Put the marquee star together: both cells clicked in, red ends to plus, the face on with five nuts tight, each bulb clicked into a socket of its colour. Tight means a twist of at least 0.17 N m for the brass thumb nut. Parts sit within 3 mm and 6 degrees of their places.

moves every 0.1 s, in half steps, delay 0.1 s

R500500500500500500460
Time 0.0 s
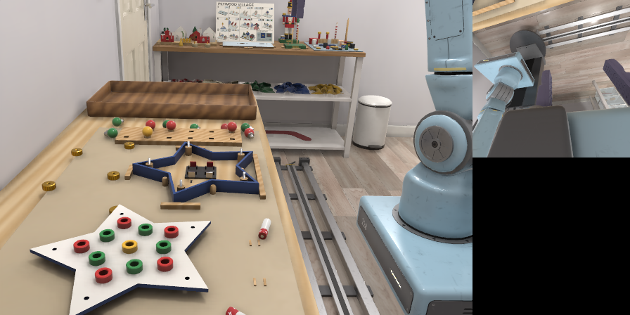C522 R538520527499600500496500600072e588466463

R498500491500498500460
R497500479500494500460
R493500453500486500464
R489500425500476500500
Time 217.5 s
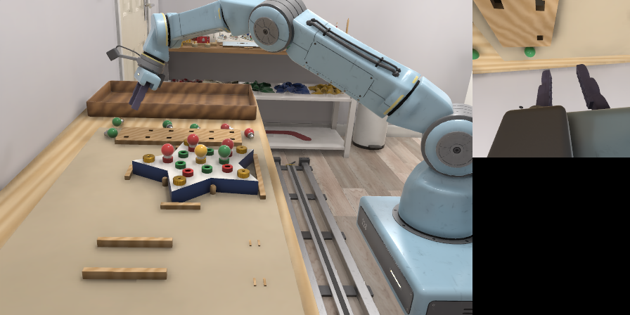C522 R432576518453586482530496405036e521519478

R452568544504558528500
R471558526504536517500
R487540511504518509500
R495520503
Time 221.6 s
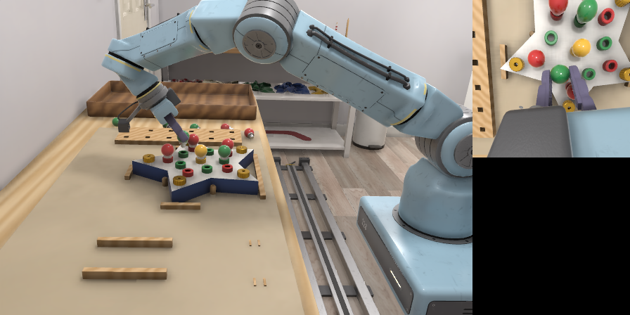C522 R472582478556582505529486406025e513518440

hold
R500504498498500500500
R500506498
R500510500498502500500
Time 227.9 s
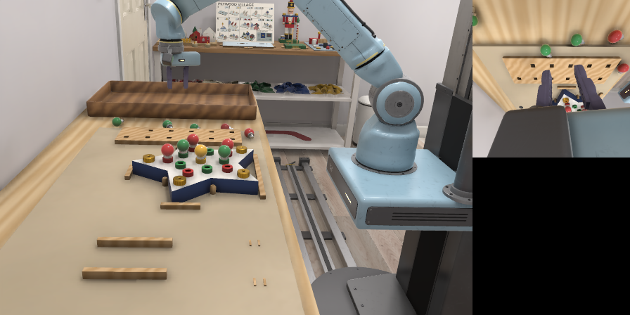C522 R455571551499600500596501527033e529493529

B500462500
B500471500
B500480500
B500490500
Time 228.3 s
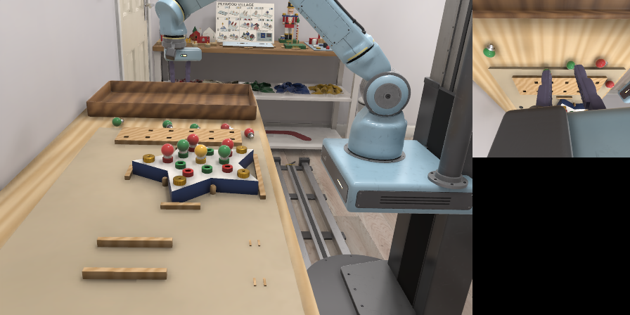C522 R454571569499600500596501527033e528493547

hold
hold
hold
hold
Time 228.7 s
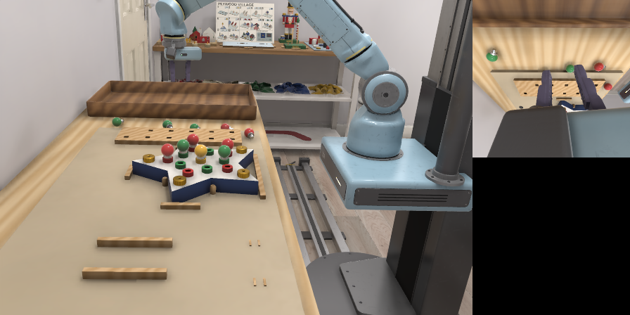C522 R454571571499600500596501527033e527493549

hold
R497500489488500497503
R492500473473500491500
R485502451448500483500
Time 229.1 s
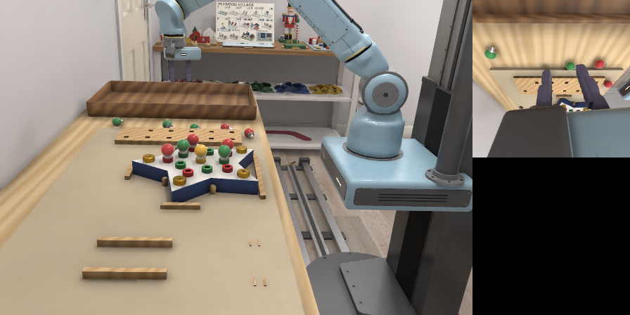C522 R453571569501600494596501527036e527493550

R480506431427500478500
R476524422415500475500
R477542418413500475500
R481566434427500480500
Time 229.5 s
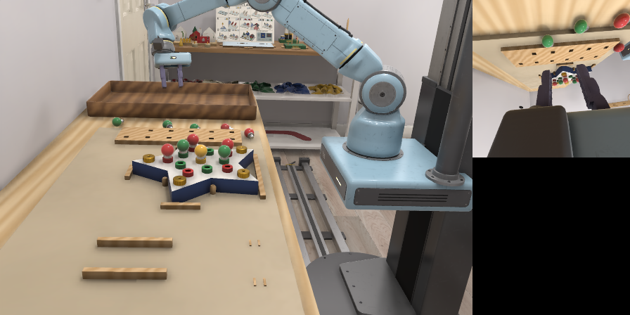C522 R449574554517581444596499527036e518507561

R488578456450500486500
R494566476473500493500
R496546491
R500518500498500500500
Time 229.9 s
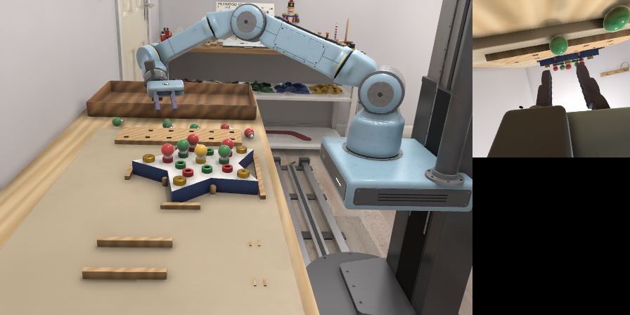C522 R446588546523558422596499528036e509528569

R500508500
hold
hold
hold
R501506496502496500500
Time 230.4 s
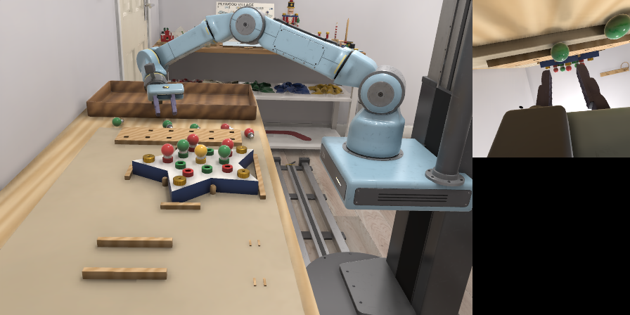C522 R446590546523558422596499528036e508530569

R502514492504492501500
R503522488504492501500
R505526487503494503500
R506528485
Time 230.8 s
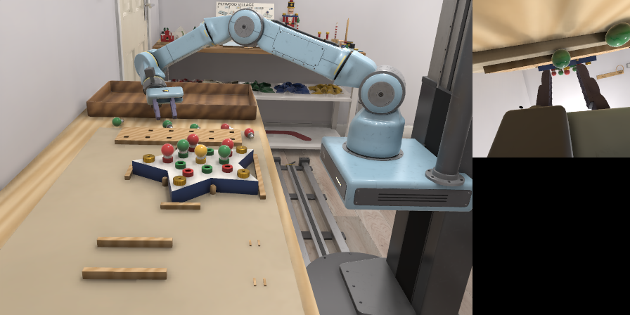C522 R447593544526560424595499532036e507531568

R505524487
R508518494
R508508500500500500464
hold
